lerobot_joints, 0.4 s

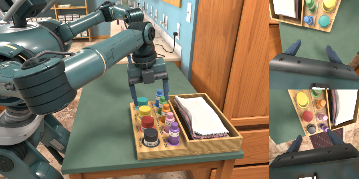R joints 110 49 -96 105 -81 89 -35, 468 -203 188, 15 4 -99, 99 3 15, 87. L joints 110 30 -96 101 -80 86 -17, 463 81 188, 16 -4 -99, -99 -3 -16, 87. Torso joints 372. Base. Camera 402 -798 522, 2 89 -45, 100 -4 -2
{"right_j1.pos": 109.8, "right_j2.pos": 48.7, "right_j3.pos": -95.7, "right_j4.pos": 105.3, "right_j5.pos": -81.0, "right_j6.pos": 88.9, "right_j7.pos": -35.5, "right_grip.pos": 79, "left_j1.pos": 110.1, "left_j2.pos": 29.8, "left_j3.pos": -95.7, "left_j4.pos": 101.2, "left_j5.pos": -80.0, "left_j6.pos": 85.9, "left_j7.pos": -17.4, "left_grip.pos": 79, "t1.pos": 372.5, "forward.pos": 0.0, "left.pos": 0.0, "turn_left.pos": 0.0}

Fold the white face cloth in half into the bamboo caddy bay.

{"right_j1.pos": 113.0, "right_j2.pos": 51.4, "right_j3.pos": -95.3, "right_j4.pos": 115.1, "right_j5.pos": -74.3, "right_j6.pos": 93.0, "right_j7.pos": -27.3, "right_grip.pos": 92, "left_j1.pos": 112.1, "left_j2.pos": 42.1, "left_j3.pos": -94.0, "left_j4.pos": 114.0, "left_j5.pos": -74.2, "left_j6.pos": 91.0, "left_j7.pos": -18.0, "left_grip.pos": 93, "t1.pos": 372.5, "forward.pos": 0.0, "left.pos": 0.2, "turn_left.pos": 0.0}
